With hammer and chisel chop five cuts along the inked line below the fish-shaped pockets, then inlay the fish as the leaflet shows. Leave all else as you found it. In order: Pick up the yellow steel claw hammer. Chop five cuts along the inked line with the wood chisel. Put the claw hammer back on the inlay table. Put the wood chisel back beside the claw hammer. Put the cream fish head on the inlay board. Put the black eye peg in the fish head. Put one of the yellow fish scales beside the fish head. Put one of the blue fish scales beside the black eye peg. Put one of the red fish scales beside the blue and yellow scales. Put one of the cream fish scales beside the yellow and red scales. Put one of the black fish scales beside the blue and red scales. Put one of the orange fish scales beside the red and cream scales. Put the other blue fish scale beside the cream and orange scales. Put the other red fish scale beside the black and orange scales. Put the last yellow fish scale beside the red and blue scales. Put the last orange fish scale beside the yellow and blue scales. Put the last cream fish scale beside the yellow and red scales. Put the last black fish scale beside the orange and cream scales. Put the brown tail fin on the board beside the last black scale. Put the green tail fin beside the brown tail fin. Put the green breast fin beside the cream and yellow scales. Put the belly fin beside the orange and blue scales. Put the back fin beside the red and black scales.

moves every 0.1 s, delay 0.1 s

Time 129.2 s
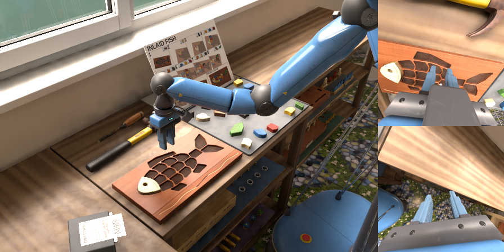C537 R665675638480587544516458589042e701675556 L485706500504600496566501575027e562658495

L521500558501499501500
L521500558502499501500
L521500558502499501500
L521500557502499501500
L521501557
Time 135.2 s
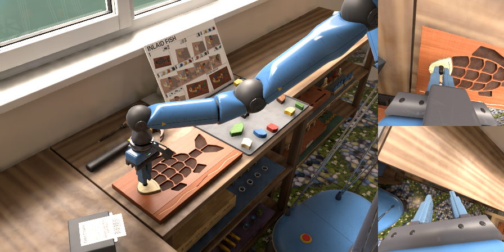C537 R666675638480587544516458589042e701675556 L468711459500600500562500578012e546642475

L499507500
L500505500
hold
hold
hold
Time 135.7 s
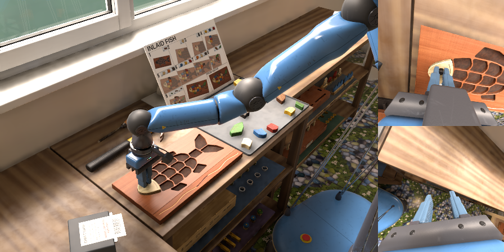C537 R666675638480587544516458589042e701675556 L468714458499600500562500578012e546641475

L501503500500500500540
L501503500500500500540
L501503500500500500540
L500502500500500500540
L500499500500500500530
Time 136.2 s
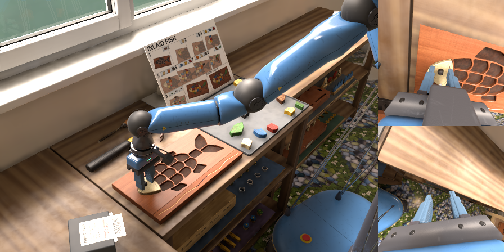C537 R665675638480587544516458589042e701675556 L469714458499600500562500578039e546641475

hold
hold
hold
hold
hold
L500497500
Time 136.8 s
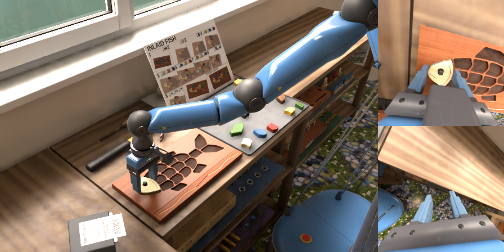C537 R665675638480587544516458589042e701675556 L469714458499600500562500578062e546642475

L501493502
L506486512500499500500
L513480524
L521484538500498500500
L528492550500497500500
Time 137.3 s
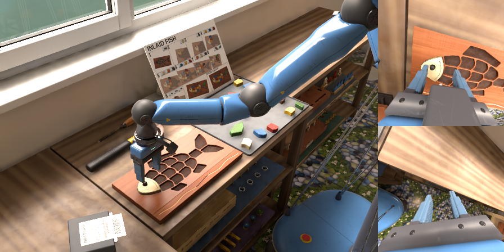C537 R665675638480587544516458589042e701675556 L472707466499600500561501579062e550647478

L530498555500497499500
L530500555500497499500
L531501555501497499500
L531501555501497499500
L531500555500497499500
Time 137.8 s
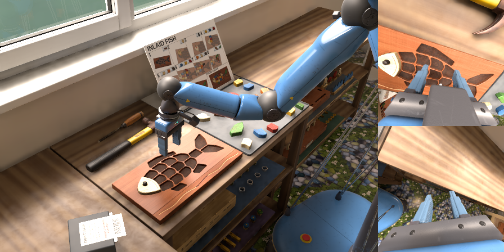C537 R665675638481587544516458589042e701675556 L488707496499600500556500583062e566661491

L530500555500498500500
L530500555501498500500
L530500555501497499500
L530500555500497499500
L530500554500497500500
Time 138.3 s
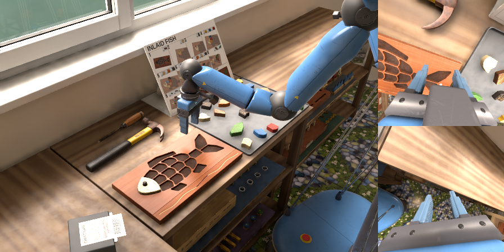C537 R666675638480587544516458589042e701675556 L505706526500600500552500585062e578666501

L530500554501497500500
L530500555501497499500
L530500555500497499500
L530500554500497500500
L530500554501497500500
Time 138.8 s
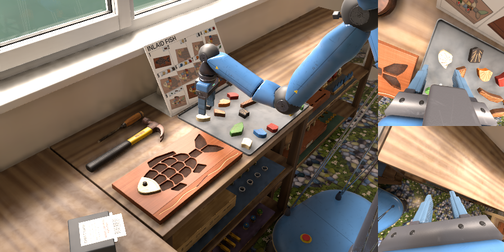C537 R666675638480587544516458589042e701675556 L521707556500600499547501588062e584667510

L530500555501497499500
L530499554501498499500
L530499554501498500500
L530500554500497500500
L529500555500497500500
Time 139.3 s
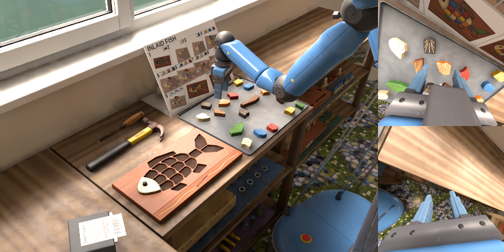C537 R665675638480587544516458589042e701675556 L537707587500600500542500591062e586663524

L529499555501497500500
L530499554501497500500
L530501554501498500500
L528504552501498500500
L523512542501498499500
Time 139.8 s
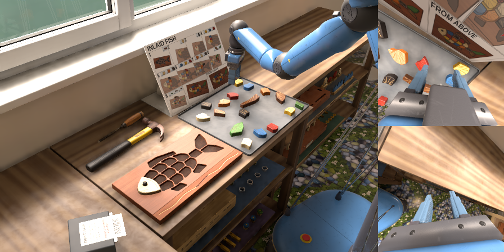C537 R666675638480587544516458589042e701675556 L553707617500600499537501593062e588653543

L516518530501498499500
L507513515501499500500
L501504505
hold
hold
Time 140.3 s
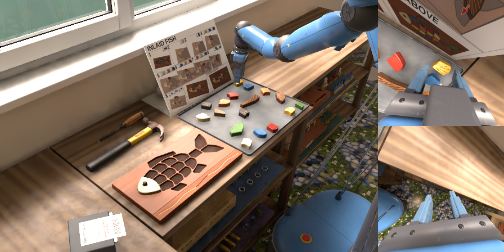C537 R665675638480587544516458589042e701675556 L559713628500600500535500594062e589642555

hold
hold
L500506501
L500511501
L500510501500499500500
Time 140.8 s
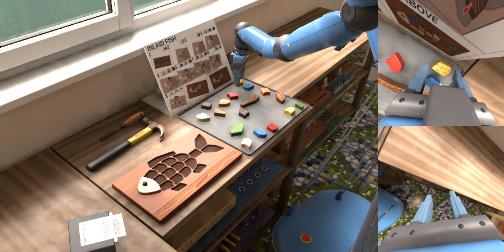C537 R666675638480587544516458589042e701675556 L559715628500600500535500594062e589641555

L500508501
L500504500
hold
hold
L500500500500500500460
L500500500500500500460
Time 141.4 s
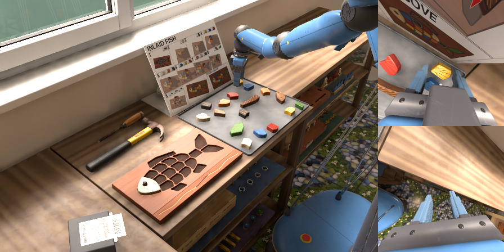C537 R666675638480587544516458589042e701675556 L559718628500600500534500594062e588639556

L500500500500500500460
hold
L500499500500500500460
L500499500500500500490
L500499500500500500490
L500500500500500500490
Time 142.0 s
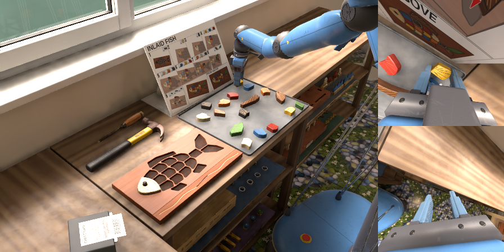C537 R666675638480587544516458589042e701675556 L559718628500600500534500594048e588639557

hold
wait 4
L501487499
L499476497
L494474487
L488478473500501500500
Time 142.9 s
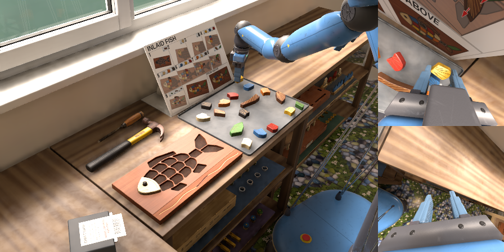C537 R666675638480587544516458589042e701675556 L559711627500600500534500594048e589642554

L481487457
L476494446499501500500
L474498442
L473500442499501500500
L473501441
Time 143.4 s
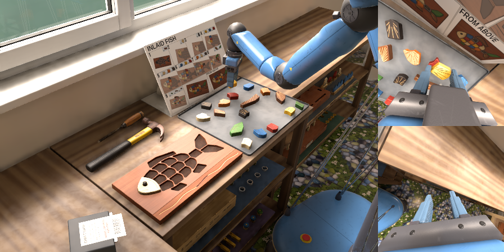C537 R665675638480587544516458589042e701675556 L547706601500600501536499593048e588658536

L473501441499501500500
L474501441
L474500442499501500500
L473500442
L473501441499501500500
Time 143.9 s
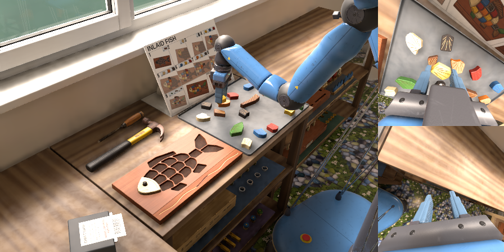C537 R666675638480587544516458589042e701675556 L533706569500600500538500593048e589667517

L473501441
L473500442500501500500
L473500442
L474500441499501500500
L474500441
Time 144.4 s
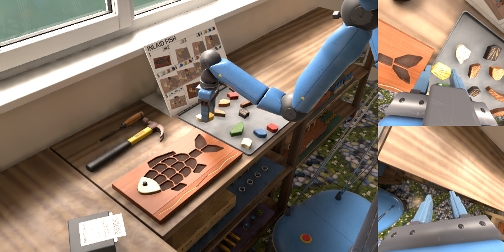C537 R666675638480587544516458589042e701675556 L519706537501600501539499592048e588670504

L473500442499501501500
L472500442499502501500
L473500441
L473500441
L473500441500501500500
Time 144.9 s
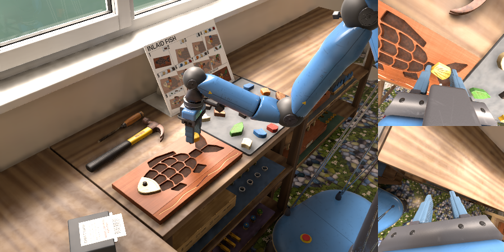C537 R666675638480587544516458589042e701675556 L505706505500600500541500591048e582669495

L473500441
L473500441499501500500
L473501442
L473503443499501501500
L478508452
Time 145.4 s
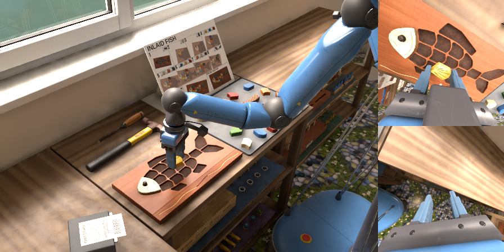C537 R666675638480587544516458589042e701675556 L491707473501600500543499590048e570663484

L484513463
L491510479
hold
hold
L500500500500501500500
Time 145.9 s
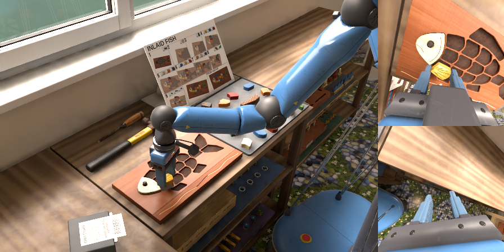C537 R665675638480587544516458589042e701675556 L485711460500600500543500590048e563658478

L499500500
hold
L500500500
L500503500
L500506501
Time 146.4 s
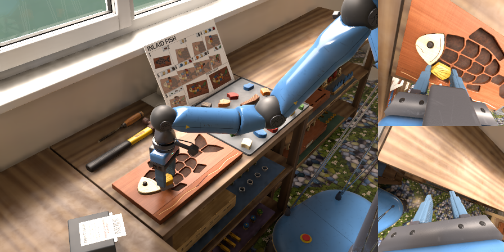C537 R665675638480587544516458589042e701675556 L485711460500600500544500590048e563658478

L499506501
L500506500
L500505500
L500505500
hold
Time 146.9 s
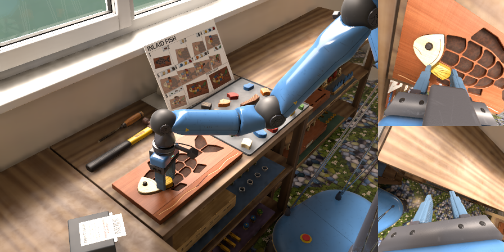C537 R665675638480587544516458589042e701675556 L485714460500600500544500590048e563658478

L500502500
L500502500500499500500
hold
L500502500500500500500
L500502500500500500510
L500502500500500500506
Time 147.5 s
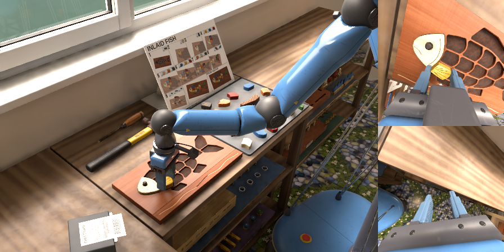C537 R666675638480587544516458589042e701675556 L485714460500600500544500590048e563658478

hold
hold
hold
hold
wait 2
L499497500500500500493
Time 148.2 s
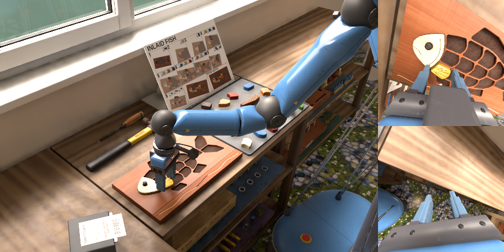C537 R666675638480587544516458589042e701675556 L485715460500600500543500590054e563658478

L501492502
L506484512500498500500
L513479524500495500500
L522484538500492500500
L528492549500490499500
